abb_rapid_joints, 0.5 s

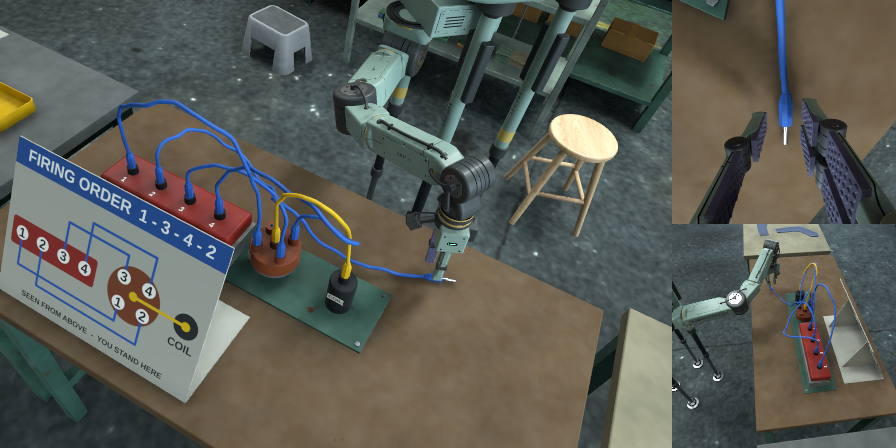R joints -40 95 -72 63 90 -105 -49, 420 605 917, -6 3 -100, -45 -89 0, 32. Torso joints 592. Base. Camera 940 1063 1742, -33 -56 -76, -92 36 13
MoveAbsJ [-39.7,95.1,-72.4,63.1,89.8,-105.2,-49.2], vmax, fine, tool0;
g_MoveTo 31.6;
Set_torso [591.9];
Set_base [0.0,0.0,0.0];

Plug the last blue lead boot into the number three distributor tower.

MoveAbsJ [-38.2,92.1,-73.9,66.5,88.5,-103.0,-47.0], vmax, fine, tool0;
Set_base [-0.1,0.0,0.0];
